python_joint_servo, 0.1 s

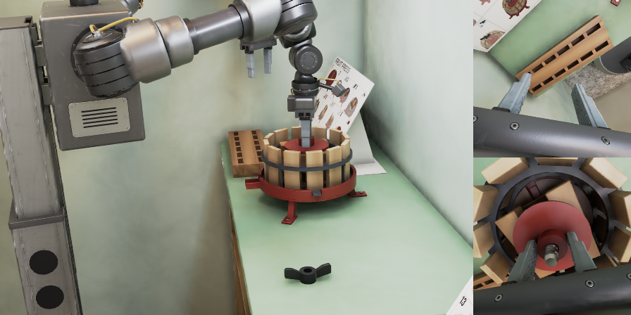R joints 103 -3 -116 78 -66 18 17, 551 -11 168, 0 0 -100, -43 -90 0, 44. L joints 123 39 -130 96 -70 24 -99, 546 362 271, 0 0 -100, -87 -49 0, 60. Torso joints 770. Base. Camera 10 -1442 676, 23 91 -34, 96 -26 -6
right.servo_j([1.800, -0.055, -2.023, 1.360, -1.154, 0.321, 0.303])
right.gripper.move(0.044)
left.servo_j([2.153, 0.675, -2.262, 1.668, -1.227, 0.415, -1.723])
left.gripper.move(0.060)
torso.move(0.770)
base.move(0.000, 0.000, 0.000)

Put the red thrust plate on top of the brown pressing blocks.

right.servo_j([1.799, -0.054, -2.022, 1.363, -1.152, 0.317, 0.304])
right.gripper.move(0.055)
